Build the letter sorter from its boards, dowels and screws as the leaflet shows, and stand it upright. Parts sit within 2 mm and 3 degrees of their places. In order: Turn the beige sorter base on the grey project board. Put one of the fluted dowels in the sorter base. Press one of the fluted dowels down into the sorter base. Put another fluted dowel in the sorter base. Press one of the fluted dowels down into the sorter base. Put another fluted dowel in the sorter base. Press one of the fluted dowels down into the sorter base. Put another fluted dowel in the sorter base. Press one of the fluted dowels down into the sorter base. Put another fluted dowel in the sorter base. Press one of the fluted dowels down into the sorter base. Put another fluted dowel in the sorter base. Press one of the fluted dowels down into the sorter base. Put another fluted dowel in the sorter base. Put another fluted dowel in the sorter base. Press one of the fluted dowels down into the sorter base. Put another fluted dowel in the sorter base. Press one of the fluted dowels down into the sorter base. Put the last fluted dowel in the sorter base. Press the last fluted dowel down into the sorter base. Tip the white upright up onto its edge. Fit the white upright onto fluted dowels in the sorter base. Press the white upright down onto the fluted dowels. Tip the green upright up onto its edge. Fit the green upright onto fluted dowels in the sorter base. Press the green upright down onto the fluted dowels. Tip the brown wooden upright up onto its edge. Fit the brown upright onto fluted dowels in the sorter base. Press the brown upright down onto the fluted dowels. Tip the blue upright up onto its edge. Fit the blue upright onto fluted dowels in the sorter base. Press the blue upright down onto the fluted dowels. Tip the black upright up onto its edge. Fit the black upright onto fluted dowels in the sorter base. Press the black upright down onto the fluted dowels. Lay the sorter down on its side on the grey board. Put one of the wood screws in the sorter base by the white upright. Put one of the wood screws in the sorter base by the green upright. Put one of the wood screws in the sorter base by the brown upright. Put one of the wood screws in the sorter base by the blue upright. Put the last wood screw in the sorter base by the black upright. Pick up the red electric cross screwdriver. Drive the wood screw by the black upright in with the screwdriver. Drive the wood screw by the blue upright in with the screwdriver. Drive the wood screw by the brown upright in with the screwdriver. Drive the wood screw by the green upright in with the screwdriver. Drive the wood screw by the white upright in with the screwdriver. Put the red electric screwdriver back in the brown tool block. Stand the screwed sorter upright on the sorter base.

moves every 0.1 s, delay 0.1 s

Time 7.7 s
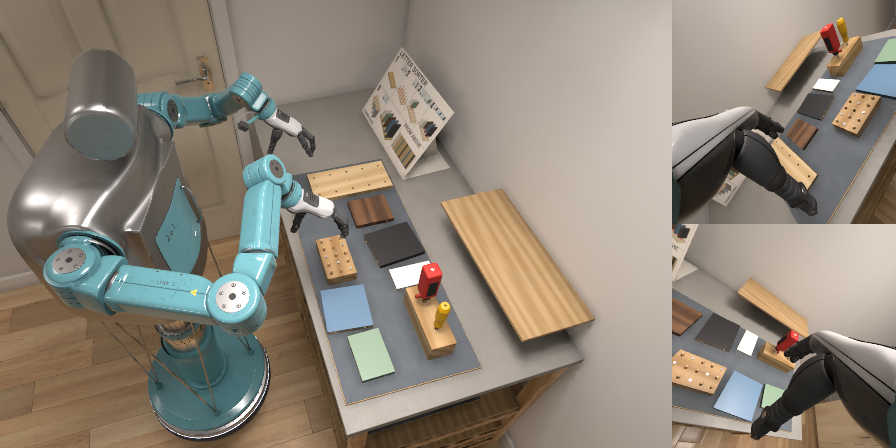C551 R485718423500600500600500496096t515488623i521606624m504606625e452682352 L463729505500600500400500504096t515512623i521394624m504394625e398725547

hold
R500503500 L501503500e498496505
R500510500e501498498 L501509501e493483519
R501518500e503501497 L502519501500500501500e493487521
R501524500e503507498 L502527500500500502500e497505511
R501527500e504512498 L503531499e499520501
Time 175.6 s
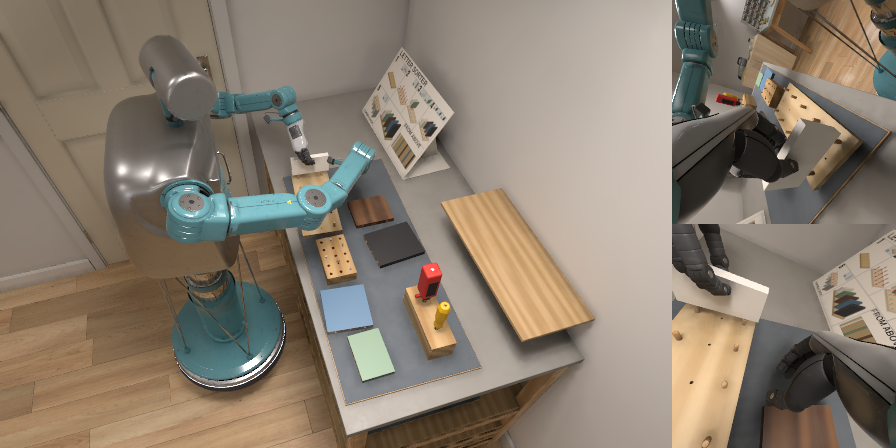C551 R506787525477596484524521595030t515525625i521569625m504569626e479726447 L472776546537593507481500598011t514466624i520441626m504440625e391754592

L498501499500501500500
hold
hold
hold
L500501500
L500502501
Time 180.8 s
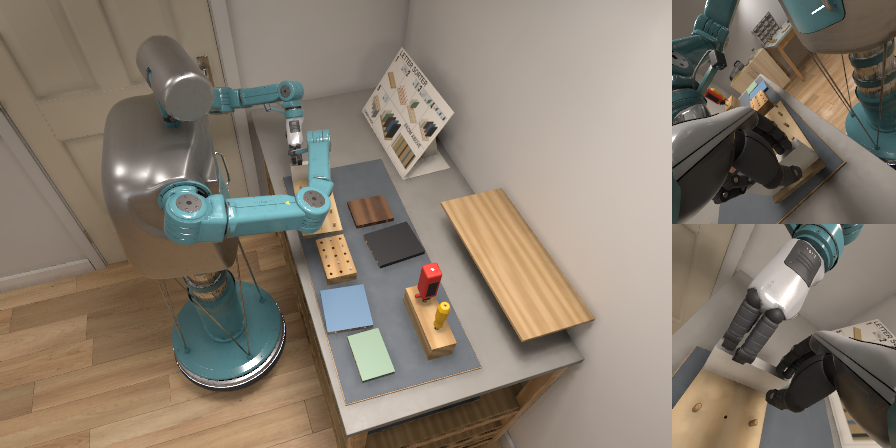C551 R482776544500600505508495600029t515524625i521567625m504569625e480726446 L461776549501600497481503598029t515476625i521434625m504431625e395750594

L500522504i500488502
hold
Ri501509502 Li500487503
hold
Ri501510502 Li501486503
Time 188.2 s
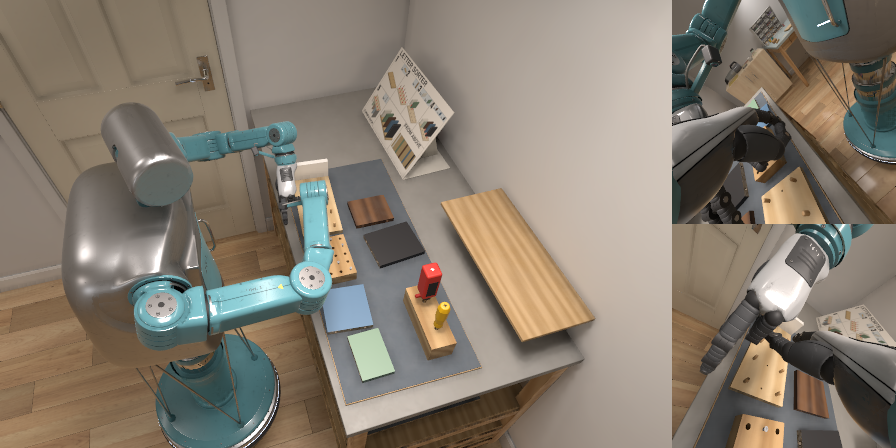C551 R480769480500600500507500600039t571587586i526638603m504642613e480720384 L458768487500600500479500598000t533422594i529390621m505460564e395748531

Rt497500502i501498502m500498502
Rt495492511i502487510m500450520
Rt487486516i503484512m501402499
Rt478482515i502480512m501406456
Rt479486508i501485507m501447441
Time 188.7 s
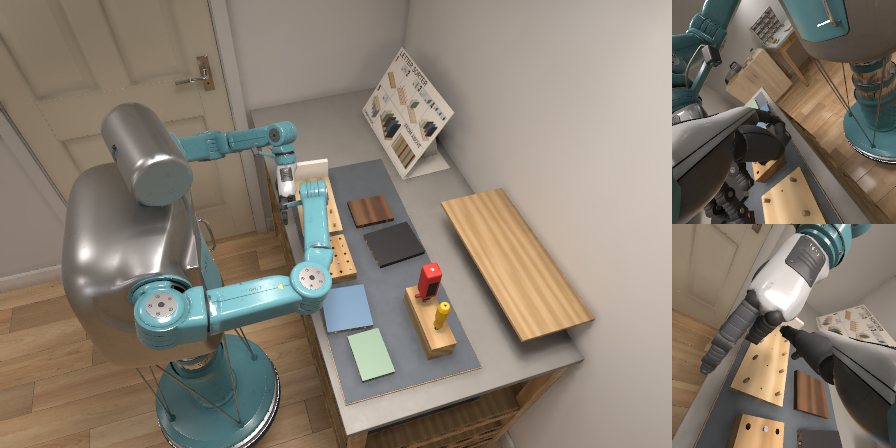C551 R480769480500600500507500600000t555593586i528625614m505591627e480720384 L458768487500600500479500598000t533422594i529390621m505460564e395748531

Rt486492503i500493502
Rt494498499i500495501m500499488
Rt498497500i500502498m500500494
R500500499t499499500m500501495
R501501492500501500500t500499500i501505497m500501497
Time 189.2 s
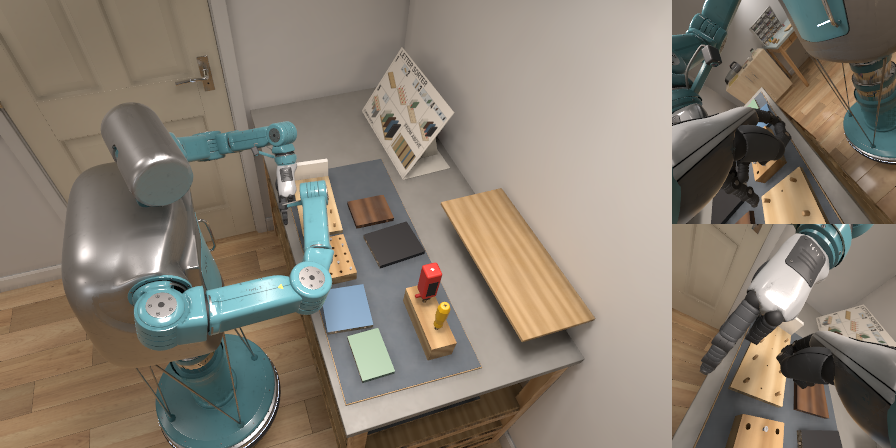C551 R480769480500600500507500600000t534579594i528605625m505539567e480720384 L458768487500600500479500598000t533422594i529390621m505460564e395748531

R502503484500503500500t499499500i501504497
R504505471500505500500i501504497
R506507459500507500500i501504497 L501500499
R508509451500508500500i500504497 L505501494500499500500
R508510449500509500500i500504497 L510503488500497500500
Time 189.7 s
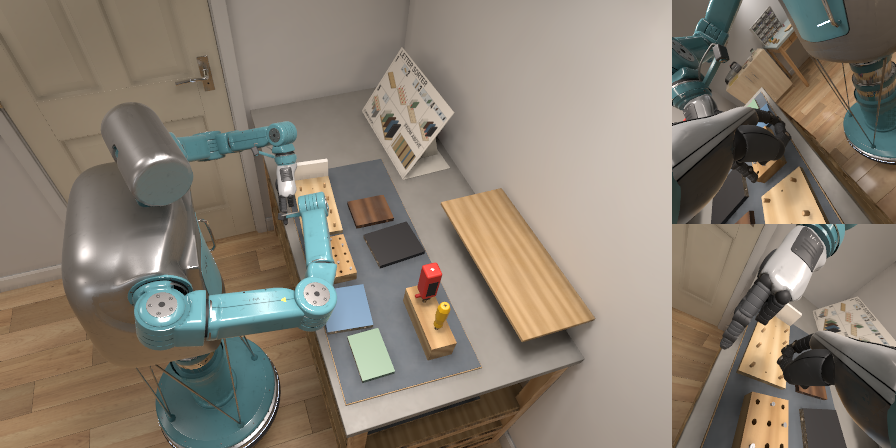C551 R481770469500600500514500599000t532578594i528606624m505540564e483722372 L458769487500600500479500598000t533422594i529390621m505460564e395748531

R508510448499509501500i500504497e502503450 L518506478500495500500
R507509447499509501500i501504497e499501450 L524509470500493500500
R507509447500509500500i501504497e495502449 L529510464500492500500
R508509448500510500500i501504497 L532511462500491500500
R508509448499510500500 L533511461500491499500
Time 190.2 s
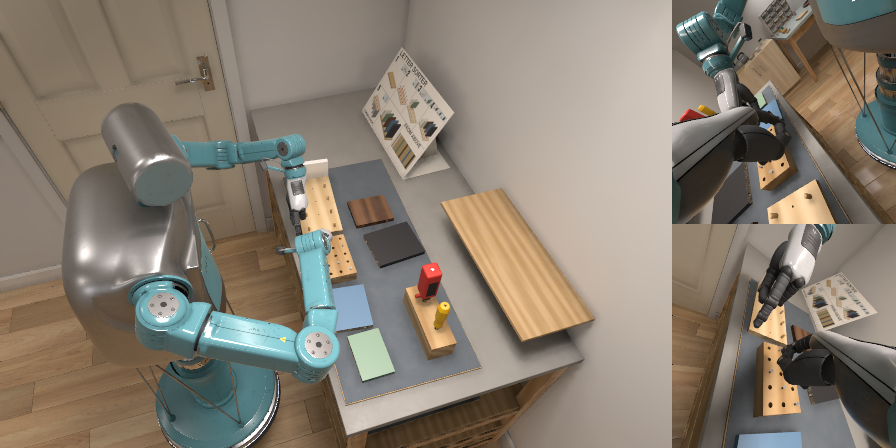C551 R485775441500600501530499595000t532578594i528606624m505540564e484724345 L469772474499600500470500595000t533422594i529390621m505460564e405752524

R508509448499509500500i500504497 L533511460500490499500
R508509448500509500500i500504497 L533511460500490499500
R508510447500509501500 L533511460500491499500
R508510447499509501500i501504497 L533511461500491499500
R508509448499509500500i501504497e474488459 L533511461500490499500
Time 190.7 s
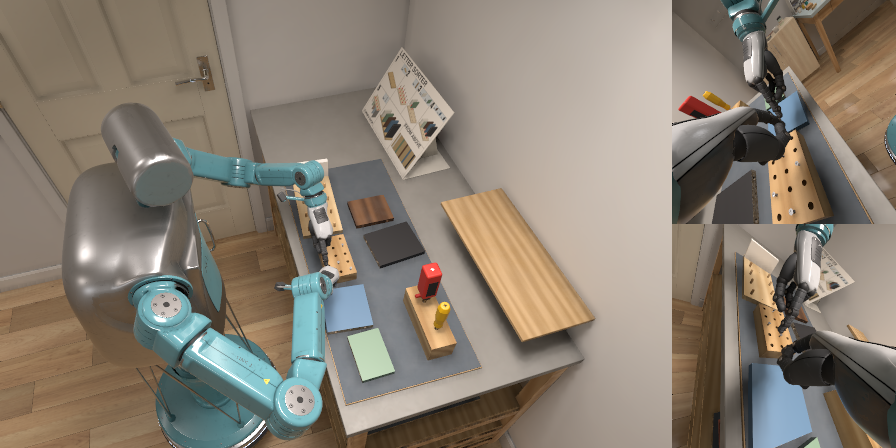C551 R489780413500600501546499589000t532578594i528606624m505540564e474725319 L486778453499600500454499589000t533422594i529390621m505460564e420756508

R508509448500509500500i501504497 L532511461500490499500
R508509447500509500500 L532511460500491499500
R508510447499509500500i500504497 L533512460500491499500
R508510448499509500500i500504497 L533511461500491499500
R507510450500509500500 L531511463500491499500e519488466
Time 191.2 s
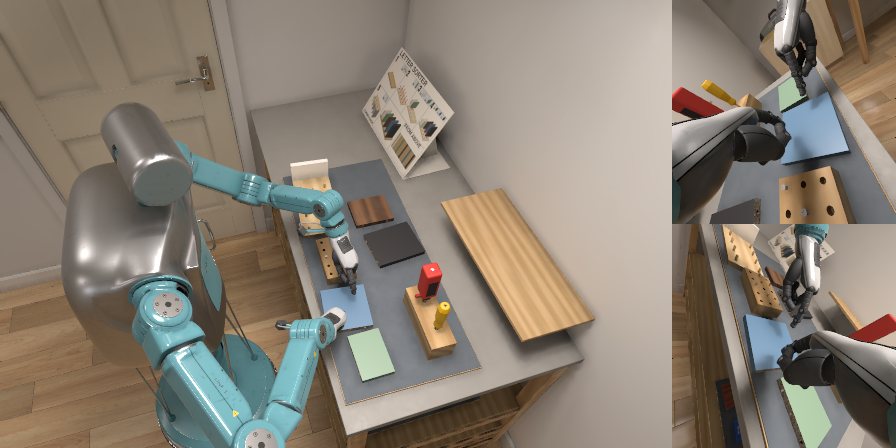C551 R494785385500600500560500580000t532578594i528606624m505540564e458718298 L503784432499600500440499580000t533422594i529390621m505460564e433754489

R507510453500509500500i501504497 L528510467500492499500e520481474
R506511463500507500500i501504497 L522507475499493499500e516481484
R503511475500504501500i501504497 L515505484499495499500e511485491
R501510488 L507503493e505493496
R501507496499501500500 Le501498500
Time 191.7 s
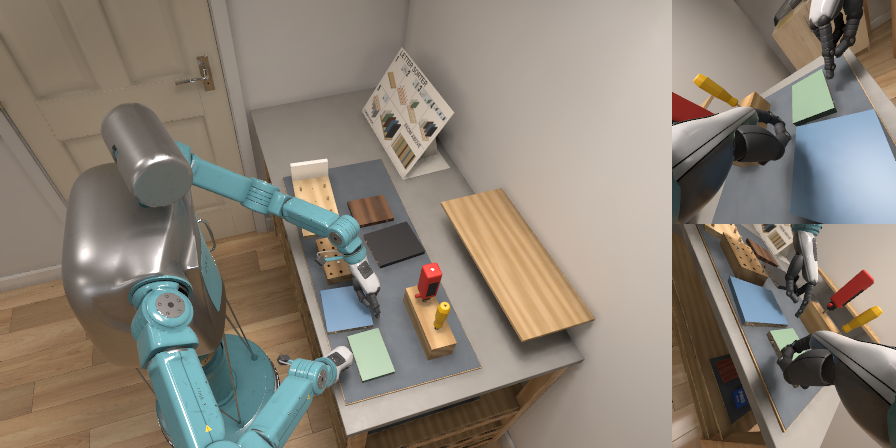C551 R497791364500600501570500571000t532578594i528606624m505540564e446712290 L516788417499600500430499571000t533422594i529390621m505460564e442745476

Ri500504497 L500500501500500499500
R500501500i500504497
hold
Ri501504497
Ri501504497
Ri501504497
hold
R500499501i500504497 L500499500
Ri500504497
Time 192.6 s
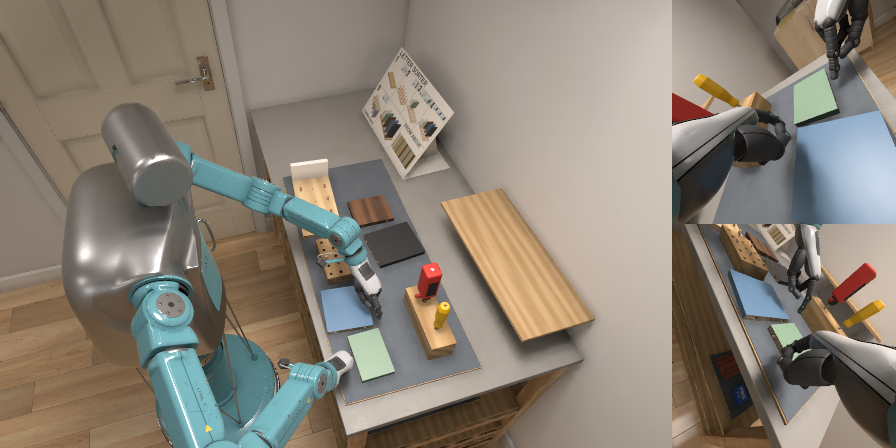C551 R497793363500600500571500570000t532578594i528606624m505540564e446713290 L517789416500600500430500571000t533422594i529390621m505460564e442745476

Ri500504497
Ri501504497
Ri501504497
Ri501504497
Ri500504497 L500500501
R500502500i500504497
R500505500i501504497 L500500500
R500507499501500500500i501504497
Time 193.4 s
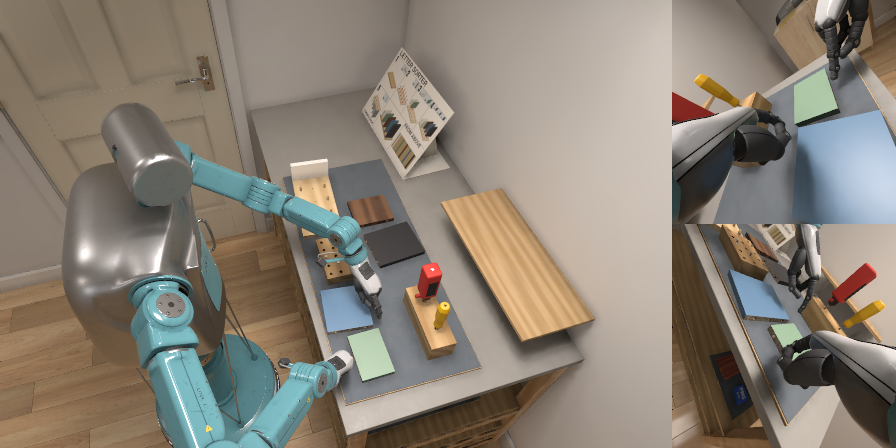C551 R497793363500600500571500570000t532578594i528606624m505540564e446713290 L517788417500600500430500571000t533422594i529390621m505460564e442745476

R500508499i501504497
R500508500i500504497
R500508500i500504497
R500506499i500504497
R501503499i501504497
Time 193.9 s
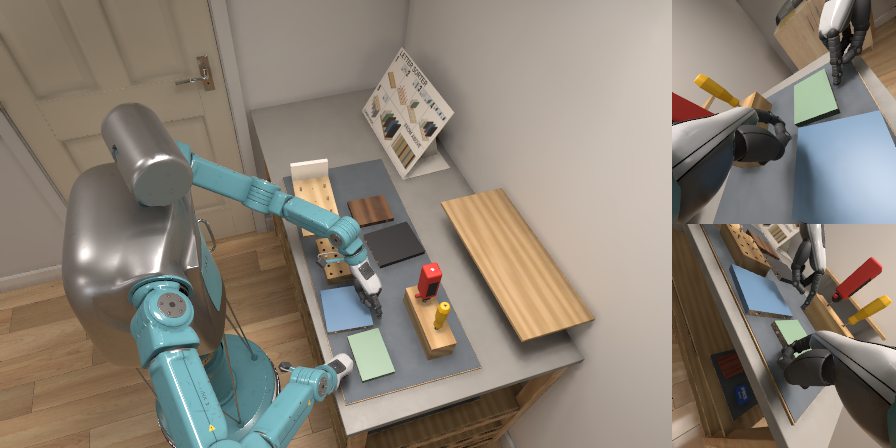C551 R497797363500600501571500570000t532578594i528606624m505540564e447714290 L517788417500600500430500571000t533422594i529390621m505460564e442745476

R502501501i501504497
R504500502i501504497
R507500502i500504497
R508500502i500504498
R508500502i500504497
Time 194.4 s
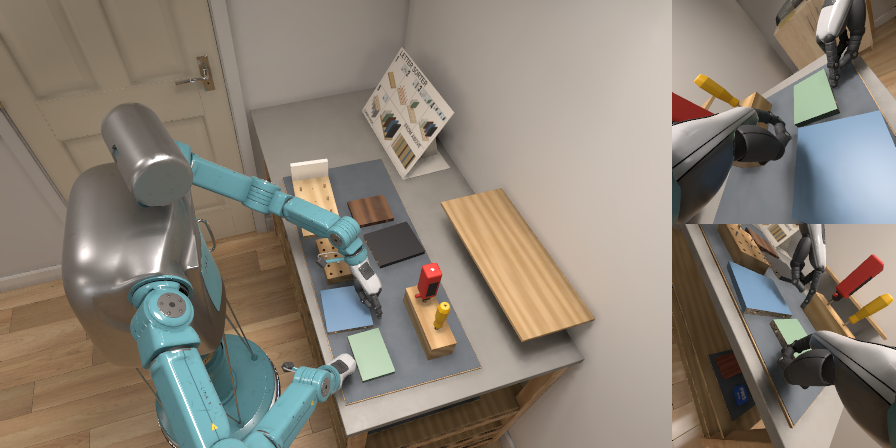C551 R499798363500600501571500570000t532578594i528606624m505540564e448715291 L517788417500600500430500571000t533422594i529390621m505460564e442745476

R507500502i501504497
R506500501i501504497
R504500501i501505496
hold
R500496500i500504496
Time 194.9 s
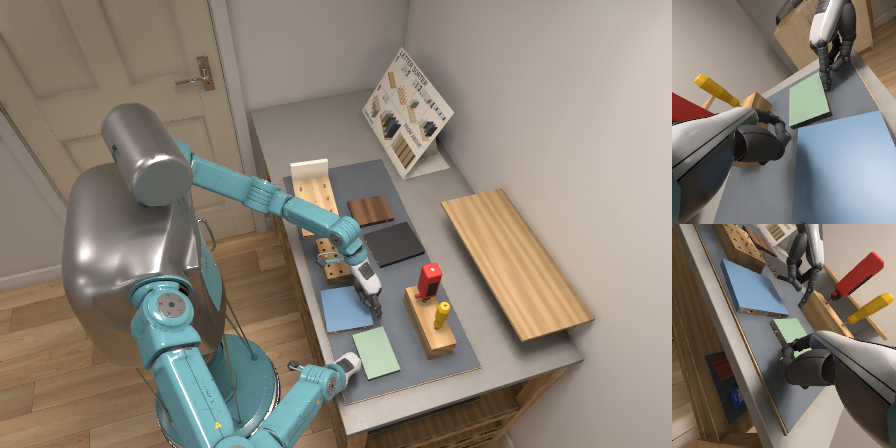C551 R502798364500600501571500570000t532578594i529608623m505540564e450716292 L517788417500600500430500571000t533422594i529390621m505460564e442745476

R499490500i500503497
R498486500
R498485500i500499501
R499488499
hold
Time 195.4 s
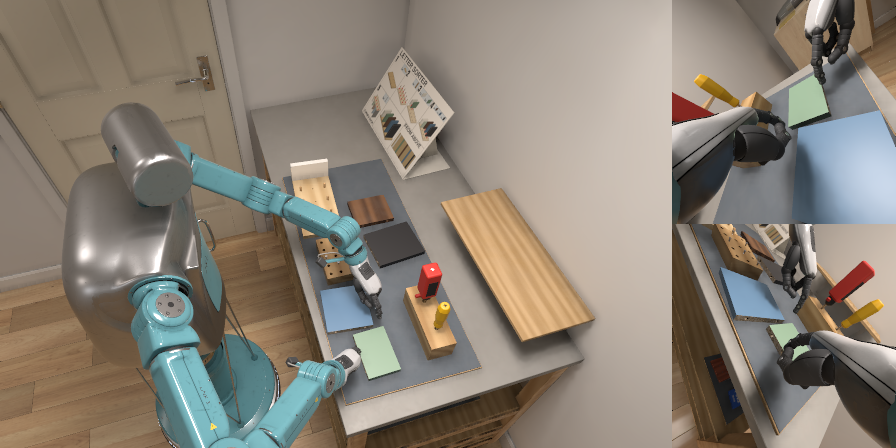C551 R501792364500600501571499570000t532578594i529611620m505540564e449714291 L517788417500600500430500571000t533422594i529390621m505460564e442745476

R500499500i500499501
hold
hold
R505500498500498500500 L499502500
R512499495500495500500 L499504499500499500500e500499503
R521499491500490500500 L498507499e501498504
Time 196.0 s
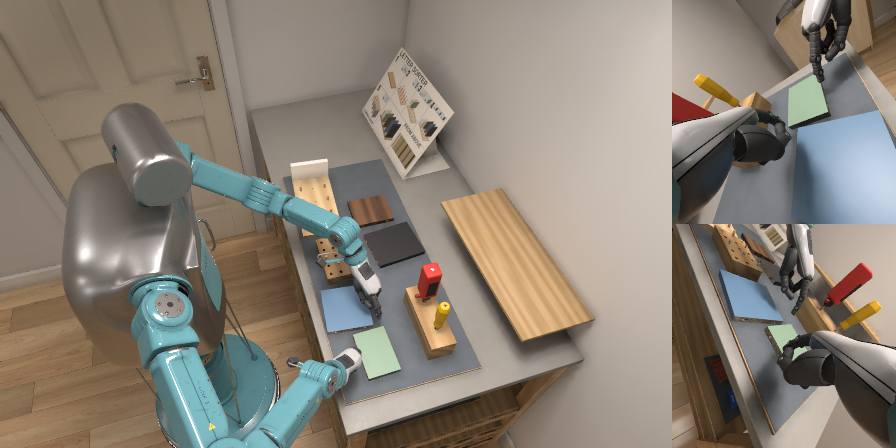C551 R503791363500600501569500572000t532578594i529610621m505540564e448713291 L516789417500600500429500571000t533422594i529390621m505460564e442745476

R528499487499487500500 L499509500500499500500e500499503
R535498485500485500500 L499509500e500499502
R538497484500483500500 L500507500e501499502
R539496484500482499500
R537497485500482500500
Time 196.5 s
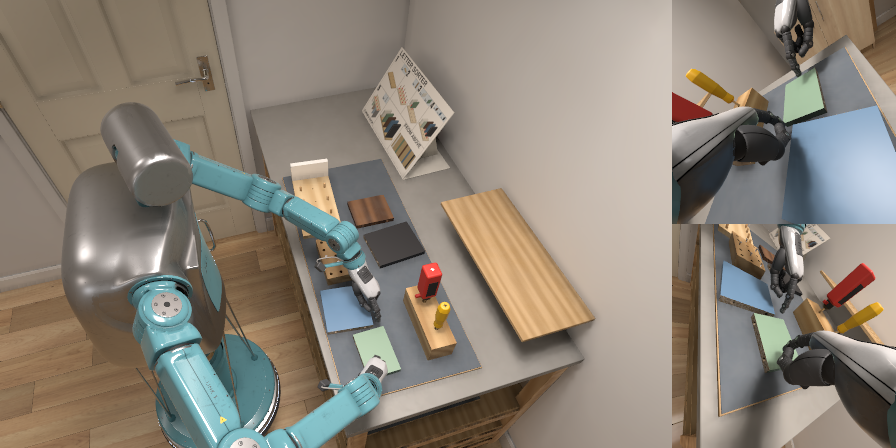C551 R519790356500600500549500587000t532578594i529610621m505540564e455714295 L516793416500600500428500570000t533422594i529390621m505460564e443744477

R535499486500484500500
R531501487500486499500e524508525
R522505490500490499500
R514507494499494499500
R506508497499497500500
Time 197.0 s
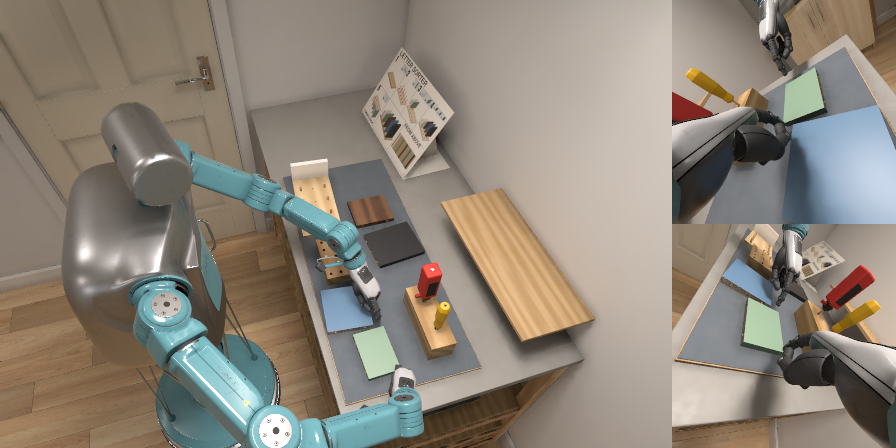C551 R535790350500600501526499597000t532578594i529610621m505540564e466719307 L516793416500600500428500570000t533422594i529390621m505460564e443744478

R502506499
hold
R500501499
hold
hold
hold
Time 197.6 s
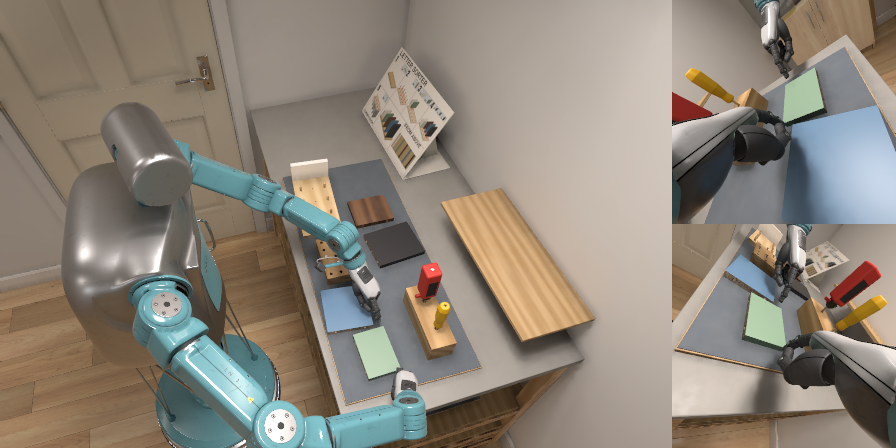C551 R536793349500600500524500597000t532578594i529610621m505540564e468721309 L516793416500600500428500570000t533422594i529390621m505460564e443744477

R501502500 L500502500
R501504501 L500504499e502497501
R501506502 L501506499e503496501
R502508502 L502508499e503497500
R501509501 L501509499e502498499
R500509500 L500509500e501498500
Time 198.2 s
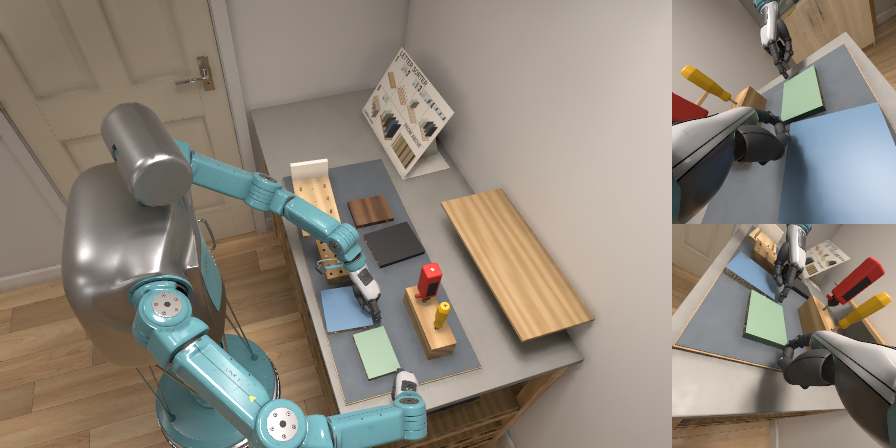C551 R536795350500600500524500597000t532578594i529610621m505540564e469723311 L516795416500600500428500570000t533422594i529390621m505460564e444743478

R500507500 L500507500e501498500
R500505501 L500505500e501498501
hold
hold
hold
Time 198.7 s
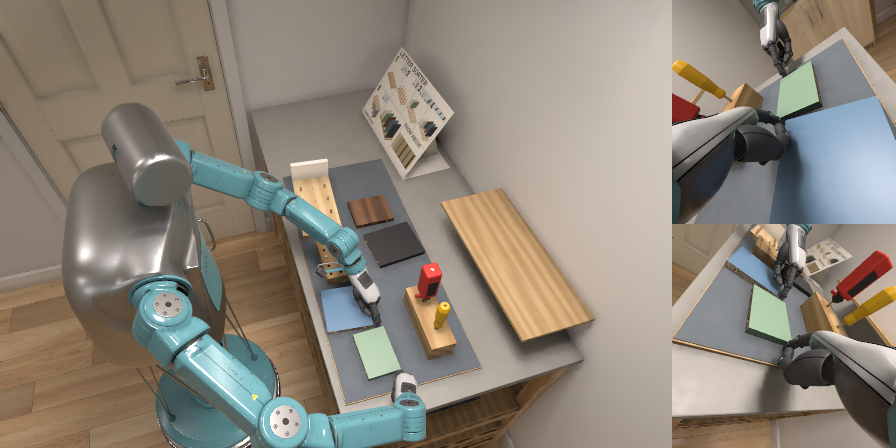C551 R536798350500600500525500597000t532578594i529610621m505540564e469724312 L516798416500600500428500570000t533422594i529390621m505460564e444742478

R499500503 L501500497
R498500506 L502500494e504495495
R498500506 L502500493e504493495
R499500504 L501500496e504495497
L500499497
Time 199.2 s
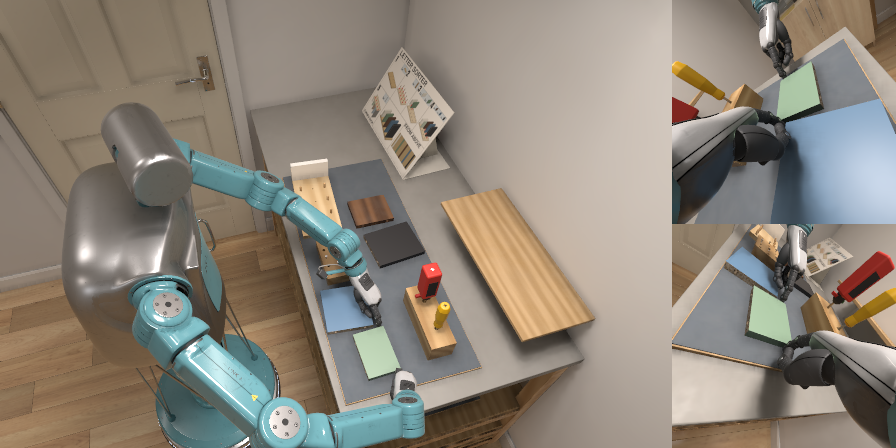C551 R536798351500600500525500597000t532578594i528608622m505540564e469724312 L517798414500600500428500570000t533422594i528392622m505460564e445741476

Ri501503499
R499498501i501504499 L500497498i501496499
R499494501 L499494498e503494503
R499490502i502505498 L499490498i502494498e504491505
R499488502 L500487498e505490506
